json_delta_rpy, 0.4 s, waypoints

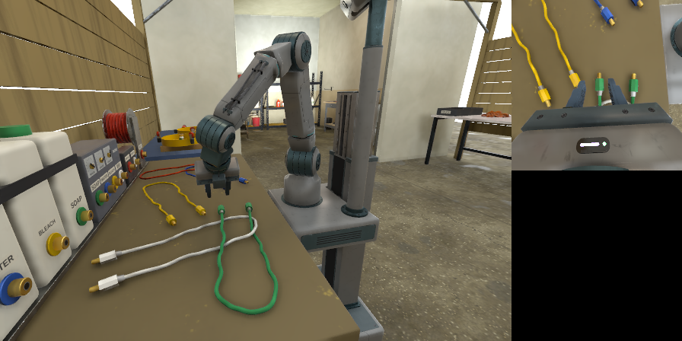R 394 158 77, 1 -53 -85, -100 -4 1, 42. Base. Camera 410 800 350, -19 -93 -32, -98 21 -3

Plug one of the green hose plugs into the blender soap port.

{"arm": {"position": {"x": -5.4, "y": -3.5, "z": -61.4}, "rotation": {"roll": 2.7, "pitch": 0.1, "yaw": -3.7}}}
